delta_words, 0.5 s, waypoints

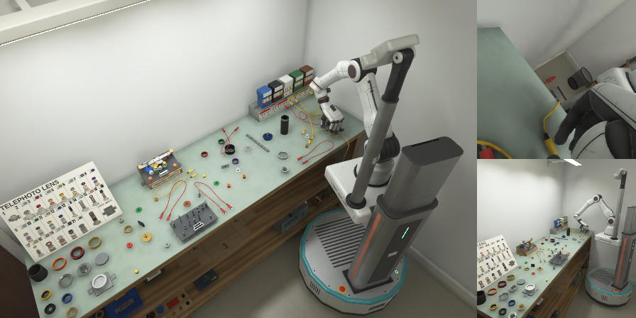R 458 1273 1412, -15 98 -15, 73 0 -69, 6, tips 25 47 155, 25 87 157, 9 61 104, -14 55 91, -30 56 84. Base. Camera 2110, -5 72 69, 100 7 0

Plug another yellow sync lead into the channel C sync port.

R left 9 up 11 near 11 tipaway 0 close 1t500501500i500499500m500501501r500501502l500500501 B500500500
